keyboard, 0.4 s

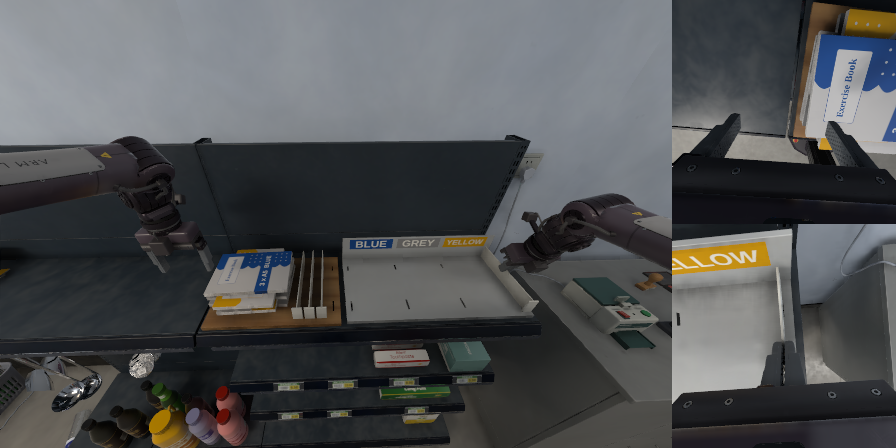R 504 492 469, -1 92 39, 100 0 4, 2. L -375 412 398, 0 100 0, 100 0 5, 100. Base. Camera 1594, 0 58 82, 100 0 0

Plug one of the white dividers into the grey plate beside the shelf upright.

R> z14
